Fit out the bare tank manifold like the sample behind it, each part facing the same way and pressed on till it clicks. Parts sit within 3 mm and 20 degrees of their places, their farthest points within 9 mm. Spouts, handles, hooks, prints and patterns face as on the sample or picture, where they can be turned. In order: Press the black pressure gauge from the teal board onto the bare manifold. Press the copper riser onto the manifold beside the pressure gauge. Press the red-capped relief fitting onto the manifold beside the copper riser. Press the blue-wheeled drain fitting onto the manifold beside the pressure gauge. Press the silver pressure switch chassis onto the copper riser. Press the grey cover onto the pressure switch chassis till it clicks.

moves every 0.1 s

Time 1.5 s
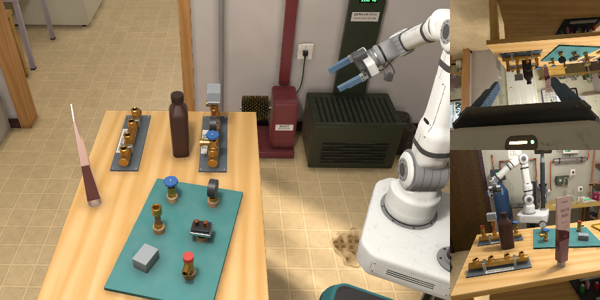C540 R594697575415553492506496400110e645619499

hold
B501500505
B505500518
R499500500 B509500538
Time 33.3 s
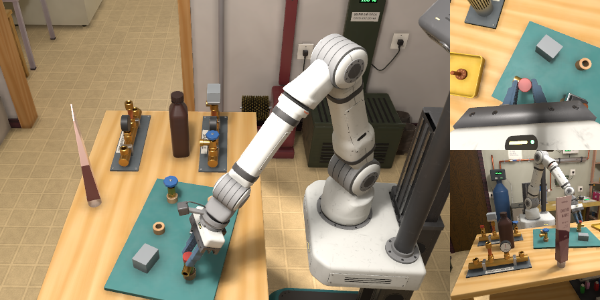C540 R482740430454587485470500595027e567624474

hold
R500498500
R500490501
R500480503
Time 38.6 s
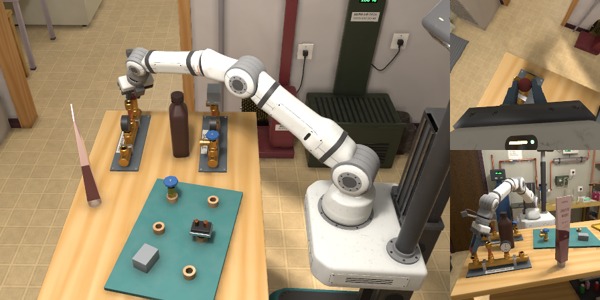C540 R423732602473586544587502549027e519669533

hold
hold
hold
R499518501
R500511501
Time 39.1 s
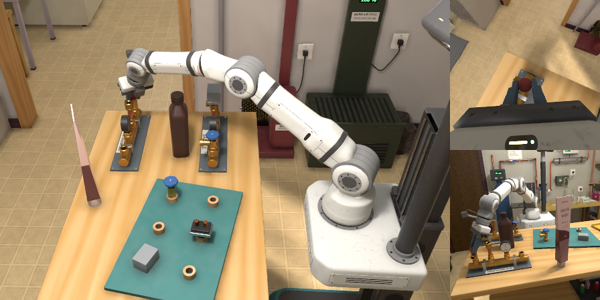C540 R423733602473586544587502549027e519669533

R500505500
R500500500
R500499500
hold
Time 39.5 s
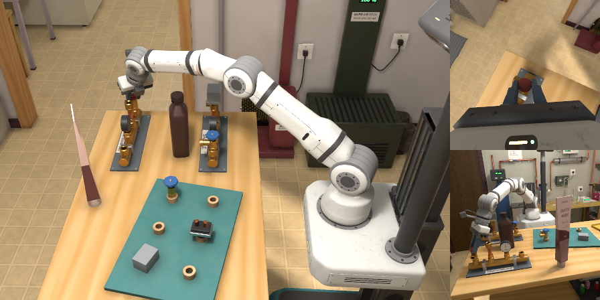C540 R423733602475587542587501549027e519669533

hold
R500499500500501500515
hold
hold
hold
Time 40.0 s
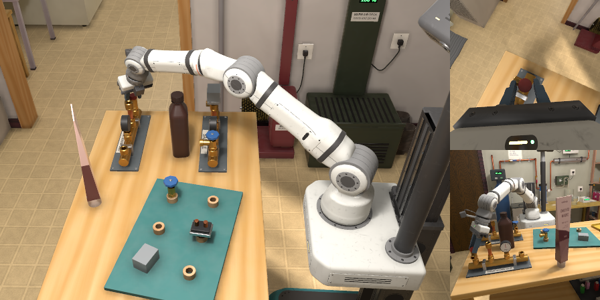C540 R423733602475587542587502549035e519669533

hold
hold
R502496497
R504488494
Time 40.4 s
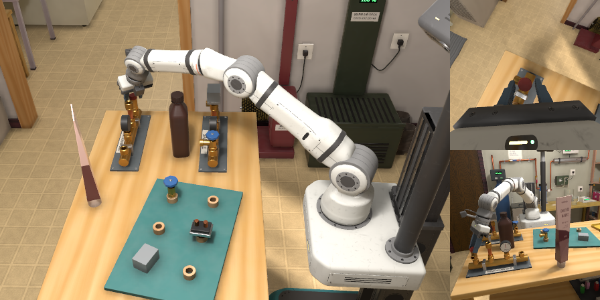C540 R423732601475587542587501549042e519669532

R503478486500499500519
R499470475500496500500
R496468464500493500500
R495469456500490500500
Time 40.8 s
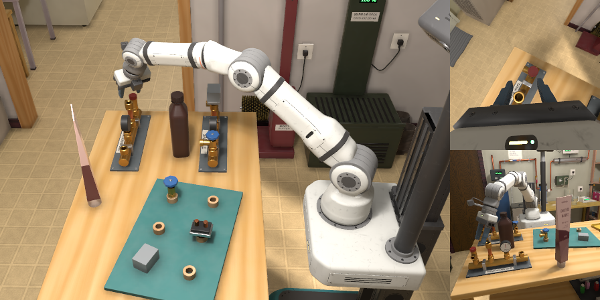C540 R423719589472587540584501555056e522661527

R501477452499489499500
R510487450499489499500
R518495449500489500500
R522498449500489500500
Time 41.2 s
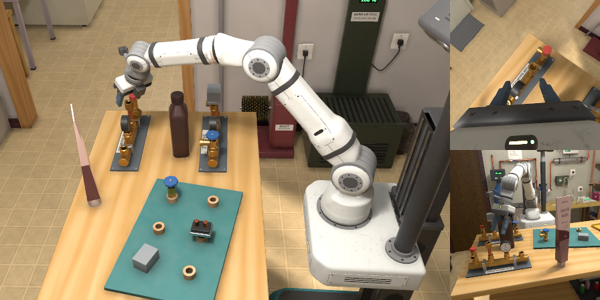C540 R426714570467587536575501566061e531646516

R524499449500489499500
R523501450499490499500
R524502450499490500500
R526504450500489500500
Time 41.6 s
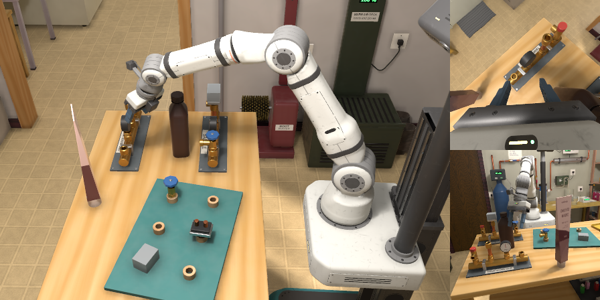C540 R437715546461587529562501578061e544635506

R527507451500489499500
R528511453500489499500
R529514455499489499500
R530516457499490499500
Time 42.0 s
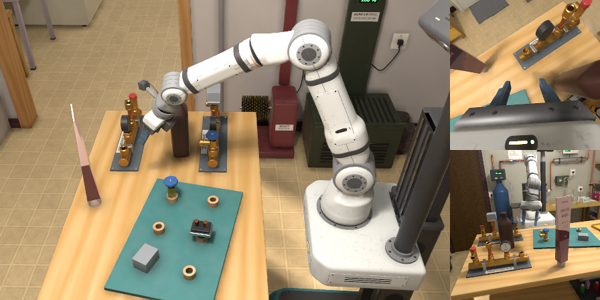C540 R447719528458588524550500587061e555627499

R531517457500490499500
R531518457500489500500
R531517457499489500500
R530517459499490499500
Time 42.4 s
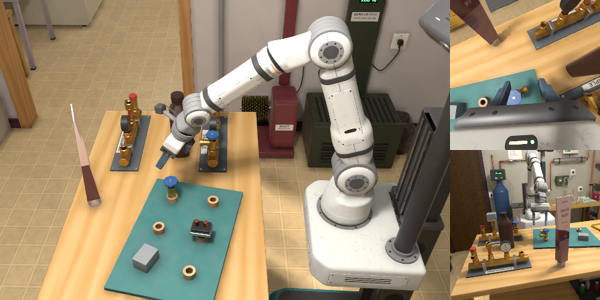C540 R462727507455588516534500594061e565623494

R526515465500491499500
R519512473500493500500
R512507484500496500500
hold
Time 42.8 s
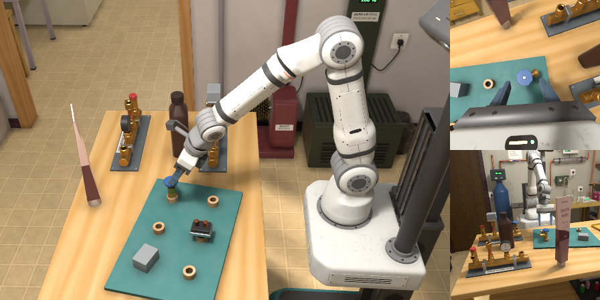C540 R469731498454588513526500596061e570622491

hold
R500500500
hold
hold
R495508501
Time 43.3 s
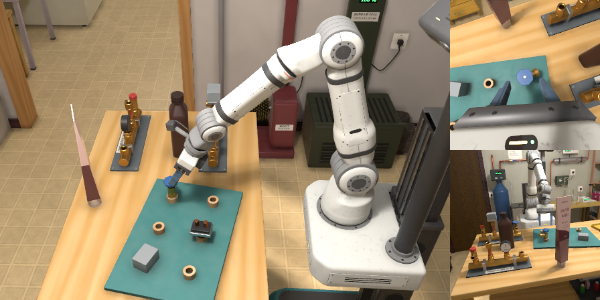C540 R469731497454588513526500596061e570622491

R491516502
R489520503
R490517503
R494510502
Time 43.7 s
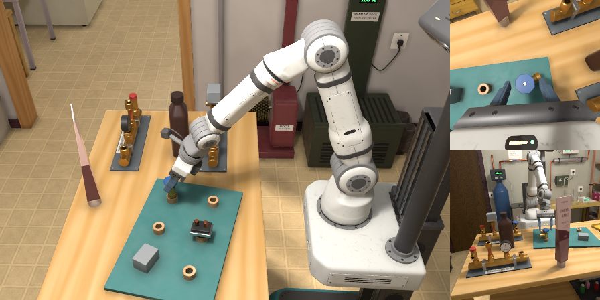C540 R465739499454588513526500596061e562624491

hold
hold
R501500500500500500460
R501500500500500500460
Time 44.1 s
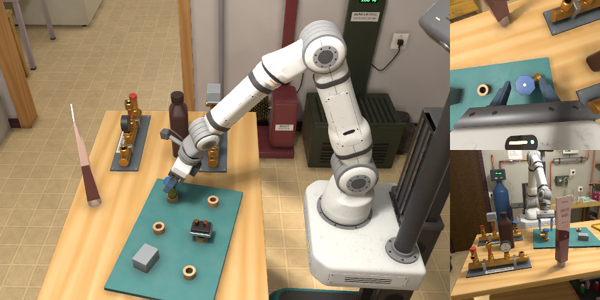C540 R465740499454588513526500596058e561625491

R500500500500500500460
R500500500500500500460
R500500500500500500460
R500500500500500500490
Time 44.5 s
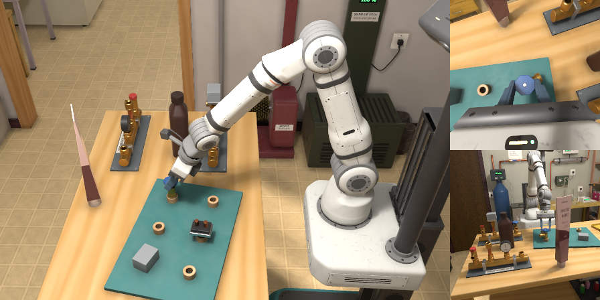C540 R465740499454588512526500596039e561625491

R500499500500500500490
R500491500500500500490
R499482501
R496473504500496500500
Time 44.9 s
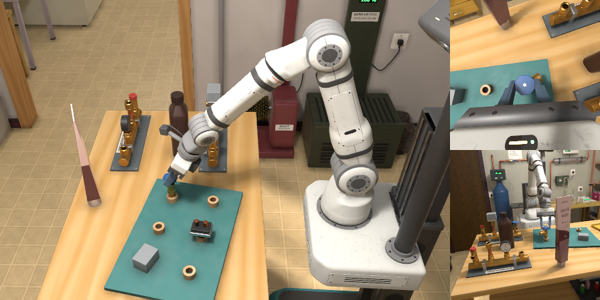C540 R465735499454588512526500597039e563624491

R492469508500492500500
R486471513500487500500
R482477518500484500500
R480481520500482500500
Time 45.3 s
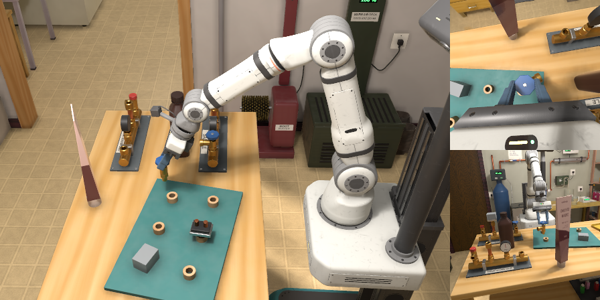C540 R458724505453588503507500600039e566623494

R479481520500482500500
R480480519500482501500
R481481519500481501500
R481483520501481500500
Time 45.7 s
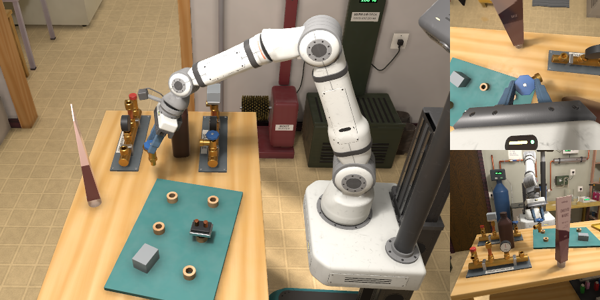C540 R450715514453588490480500598039e561625499

R480485521501482500500
R479488521500482500500
R479490521500482501500
R479494522500482501500
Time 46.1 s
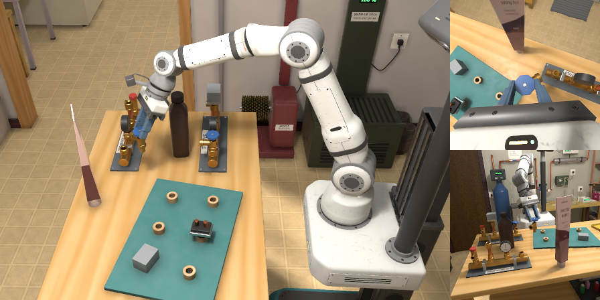C540 R441711523458588478454500589039e552630506

R479496523500482500500
R478499524500482500500
R478500524500482501500
R478501524500482501500
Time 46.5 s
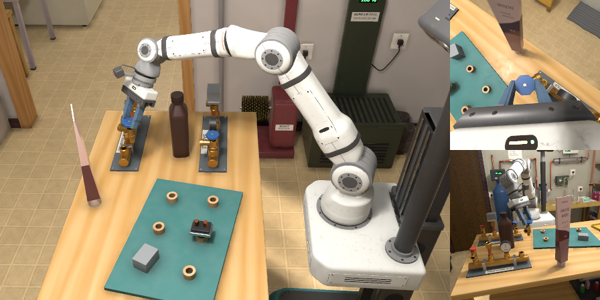C540 R432710533465588468432500573039e539640515

R479502523500482500500
R481509521500482500500
R484515518500482501500
R488521514500483501500
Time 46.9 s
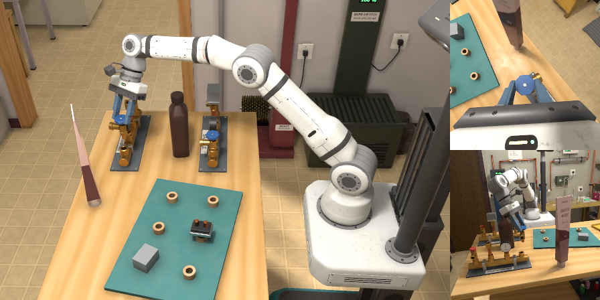C540 R424715542475588460415500553039e525656524

R490525511500484500500
R493525507500489500500
R497521504500495500500
R500510501
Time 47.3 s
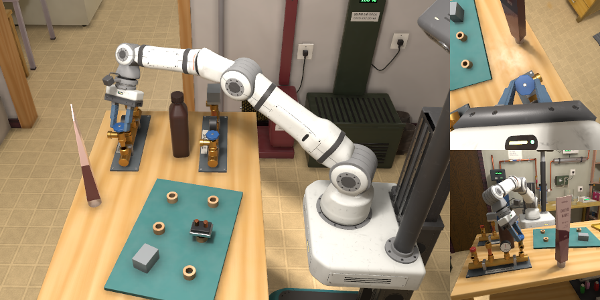C540 R422725544481588457409500541039e518669529

R501503500
hold
R500499500500499500500
hold
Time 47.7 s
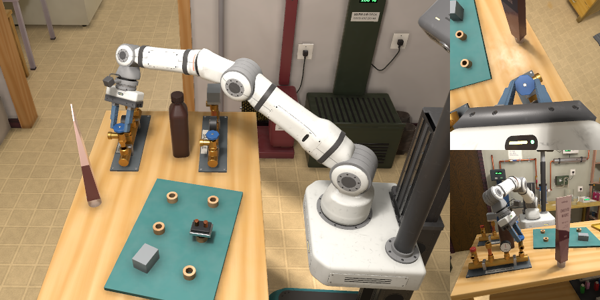C540 R422725544481588457408500540039e517669529

hold
R501504500
R501508500
R501512500
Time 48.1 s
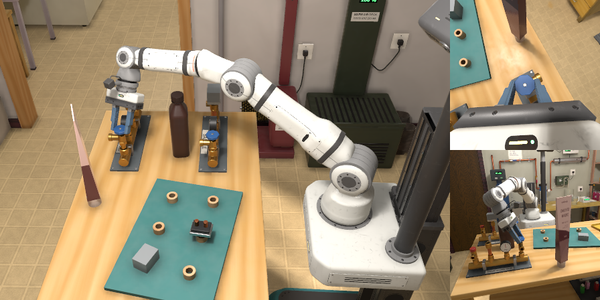C540 R422728544481588457408500540039e517669529

R501515500
R500516499
R500517499501499500500
R499518498
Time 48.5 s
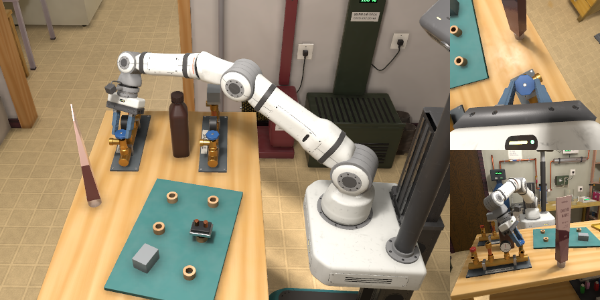C540 R422732544481588457408499540039e517670529

R499523497
R499524497
hold
hold
R500517498
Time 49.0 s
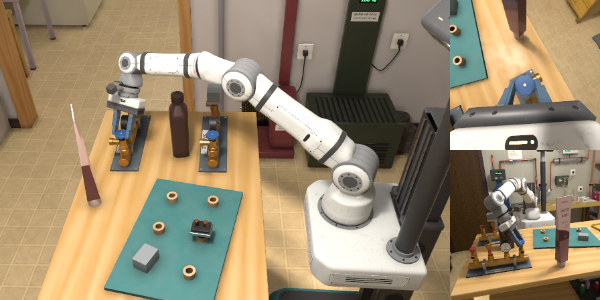C540 R422732544479588457408498540039e517670529

R500510499
R500504500
R501500500
R501499500
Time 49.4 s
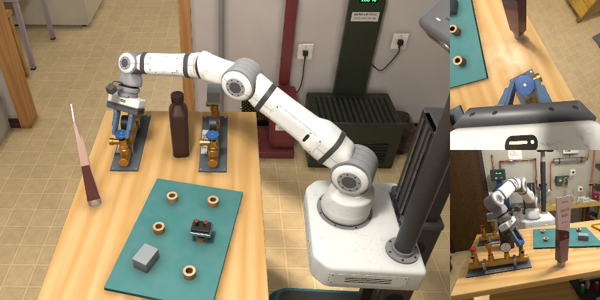C540 R422732544480588457408498540039e518669529

R501498500500500498500
hold
hold
R501499500500500498515
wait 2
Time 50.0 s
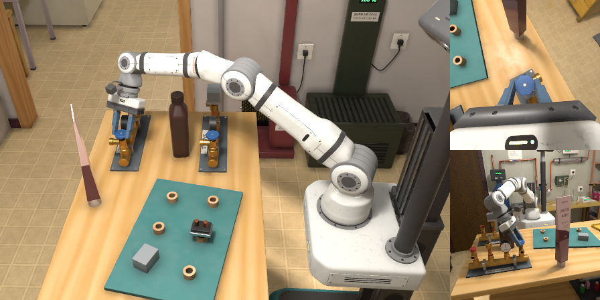C540 R422732544480588457408498540039e518669529

hold
hold
hold
R501495502
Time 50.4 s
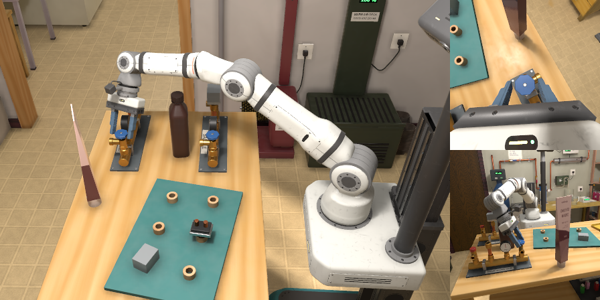C540 R422731544481588457408500540054e517670529

R503487506
R509479502500499500524
R519474490500498500500
R528473476500497500500
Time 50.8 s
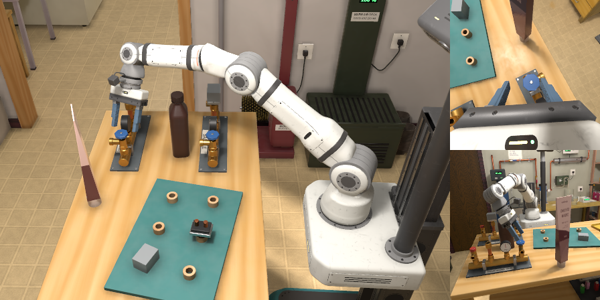C540 R426724544482588457408500538065e521664528

R533475466500497500500
R534482461500497500500
R535489459500497500500
R535497458500496500500
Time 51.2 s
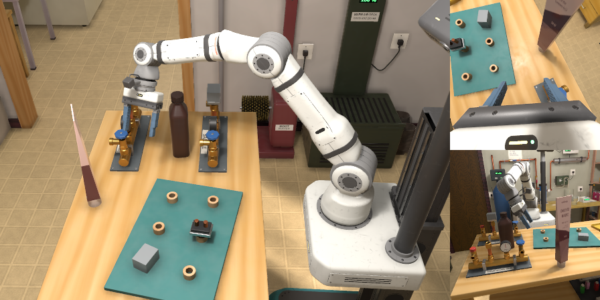C540 R442716526483588456406499534078e534644518

R535504458500496500500
R535510459500496499500
R535513460500497499500
R535515460500497499500
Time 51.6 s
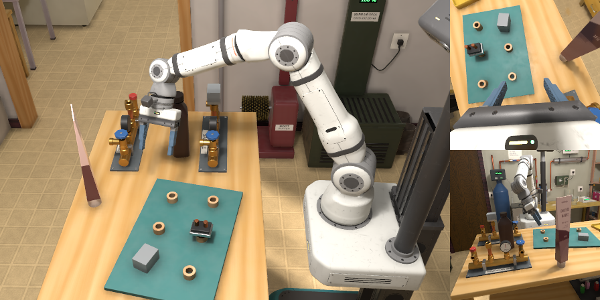C540 R457720508486588456404499529078e546633508

R535515459500497500500
R535515459500496500500
R535514460499496500500
R534514460499497499500
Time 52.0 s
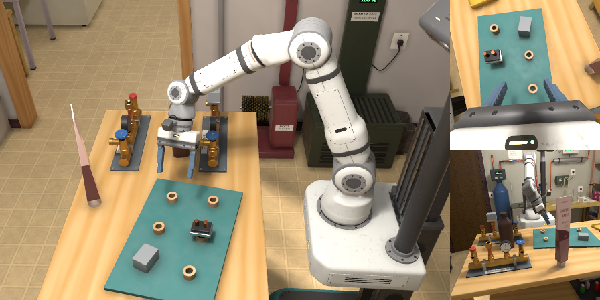C540 R472727491488588454403499524078e556627501

R534515460500497499500
R534515460500496500500
R534514461500496500500
R529512466500497500500
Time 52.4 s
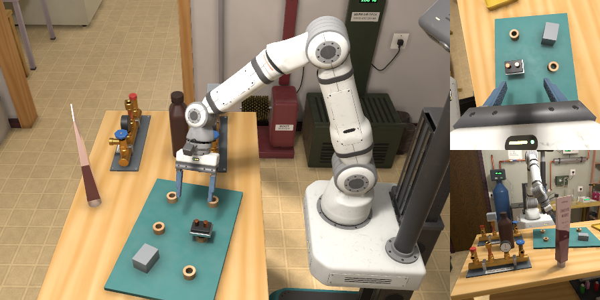C540 R486733474491588454402500519078e564624495

R521509475
R512505486
R505502495
hold
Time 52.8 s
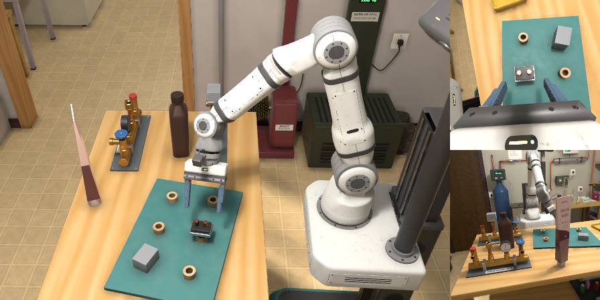C540 R490735468491588454402499519078e567623493

R500500500500499499500
hold
hold
R500508495
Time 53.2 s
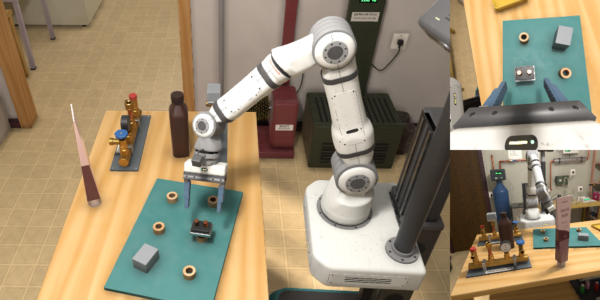C540 R490735468492589454402500518078e567623493

R499516491
R498523487
R498525486
R499524487
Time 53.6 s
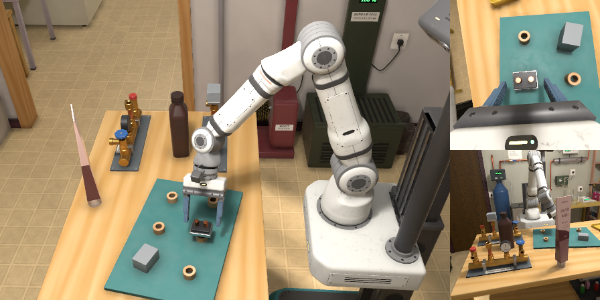C540 R490744463492589454402500518078e560625491

R499519489
R499511494
hold
hold
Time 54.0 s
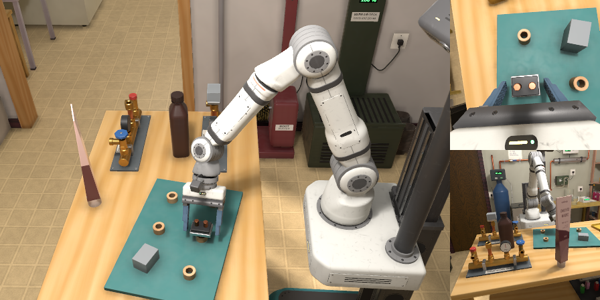C540 R489749460492589454402500518078e556627490

R500499500500500500460
R500499500500500500460
R500500500500500500460
R500500500500500500460
